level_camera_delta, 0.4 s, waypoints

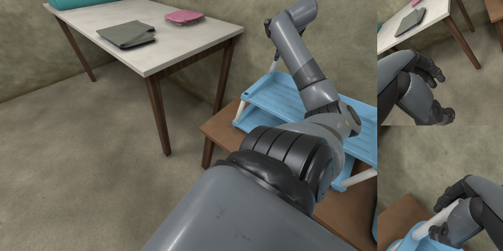R 405 317 680, 6 99 9, 57 -10 81, 24, tips 17 28 123, 25 68 125, 6 68 124, -14 42 57. L -508 194 114, 0 100 0, -33 0 -95, 47, tips 17 -15 123, 26 -78 124, 6 -79 124, -15 -78 121. Base. Head -50 50. Camera 1128, 0 77 64, 100 0 0

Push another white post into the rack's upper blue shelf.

R500527502506500496519t500489501i501508500m500509500r500498509 L500500500500500500501t500500500i500500500m500499500r500499500 B500500500
